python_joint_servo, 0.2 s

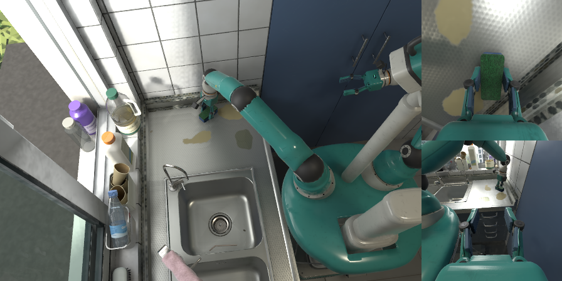R joints 9 21 130 69 65 -149, 390 -40 1047, 5 98 -21, 100 -5 0, 52. L joints 31 47 70 -34 59 -65, 490 532 823, -14 16 -98, 79 61 -1, 41. Torso joints 529. Camera -352 531 2125, 47 0 -88, -11 -99 -6
right.servo_j([0.151, 0.363, 2.269, 1.201, 1.133, -2.598])
right.gripper.move(0.052)
left.servo_j([0.545, 0.820, 1.217, -0.596, 1.038, -1.140])
left.gripper.move(0.041)
torso.move(0.529)

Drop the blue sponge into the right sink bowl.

right.servo_j([0.152, 0.361, 2.270, 1.200, 1.135, -2.598])
left.servo_j([0.539, 0.783, 1.271, -0.602, 1.026, -1.124])
left.gripper.move(0.030)
